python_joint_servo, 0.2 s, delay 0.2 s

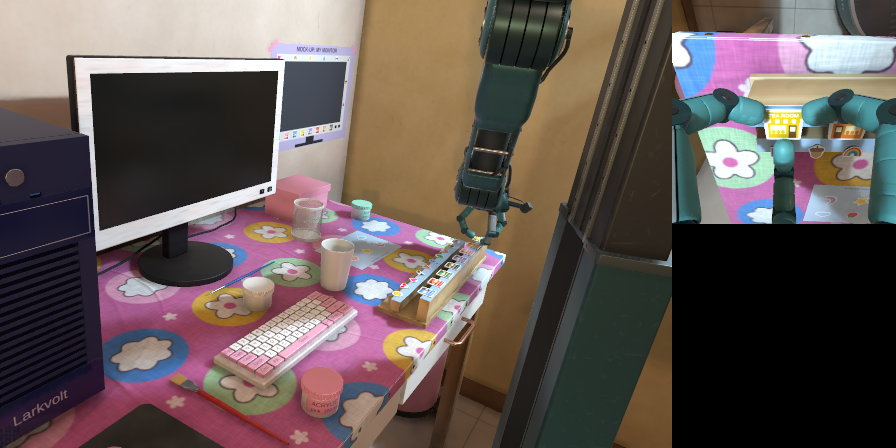R joints 94 29 68 -29 -70 -131, -5 -506 61, 0 0 -100, 76 64 0, 33, tips 0 -25 136, 21 12 136, -21 12 137. Torso joints 688. Base. Camera 188 798 548, 14 -92 -36, -98 -19 11
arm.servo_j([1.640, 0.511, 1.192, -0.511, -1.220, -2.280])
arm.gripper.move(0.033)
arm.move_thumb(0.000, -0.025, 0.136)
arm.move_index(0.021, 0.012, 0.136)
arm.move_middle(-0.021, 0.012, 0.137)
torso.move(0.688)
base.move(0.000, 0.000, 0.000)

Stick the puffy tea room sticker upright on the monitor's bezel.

arm.servo_j([1.660, 0.539, 1.269, -0.427, -1.358, -2.306])
arm.gripper.move(0.018)
arm.move_thumb(0.000, -0.024, 0.136)
arm.move_index(0.019, 0.011, 0.135)
arm.move_middle(-0.019, 0.011, 0.135)
base.move(0.000, 0.000, -0.001)
